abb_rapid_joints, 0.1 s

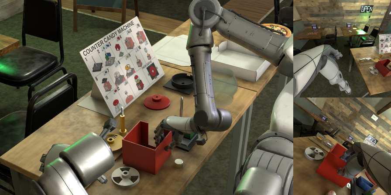R joints 109 26 -122 132 -156 86 -33, 515 -56 90, 38 7 -92, 92 8 38, 12, tips 16 33 134, 25 62 135, 6 61 135, -11 62 130. L joints -3 78 43 105 -78 85 -148, 443 449 392, 8 -54 -84, -99 -14 0, 104, tips 9 10 133, 25 -112 135, 6 -113 135, -11 -113 131. Torso joints 655. Base. Camera -109 1046 1092, 45 -71 -54, -85 -53 0
T_ROB_R: MoveAbsJ [108.6,25.9,-122.0,132.3,-155.8,85.6,-32.9], vmax, fine, tool0;
T_ROB_R: g_MoveTo 11.9;
T_ROB_R: Set_thumb [15.7,33.2,134.0];
T_ROB_R: Set_index [25.2,61.7,135.3];
T_ROB_R: Set_middle [6.3,60.9,135.2];
T_ROB_R: Set_ring [-11.4,61.9,130.3];
T_ROB_L: MoveAbsJ [-2.6,78.3,43.0,104.6,-78.1,85.5,-147.8], vmax, fine, tool0;
T_ROB_L: g_MoveTo 103.7;
T_ROB_L: Set_thumb [8.8,9.9,133.1];
T_ROB_L: Set_index [24.9,-112.4,134.9];
T_ROB_L: Set_middle [6.5,-112.6,135.3];
T_ROB_L: Set_ring [-11.4,-113.3,131.3];
Set_torso [655.2];
Set_base [0.0,0.0,0.0];

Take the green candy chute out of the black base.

T_ROB_R: MoveAbsJ [108.7,25.9,-121.9,132.3,-155.6,85.6,-32.9], vmax, fine, tool0;
T_ROB_R: g_MoveTo 32.1;
T_ROB_R: Set_thumb [13.7,23.0,134.1];
T_ROB_R: Set_index [25.3,74.9,135.4];
T_ROB_R: Set_middle [6.3,73.6,135.2];
T_ROB_R: Set_ring [-11.4,72.0,131.2];
T_ROB_L: Set_middle [6.5,-112.5,135.3];
Set_base [0.0,0.1,0.0];
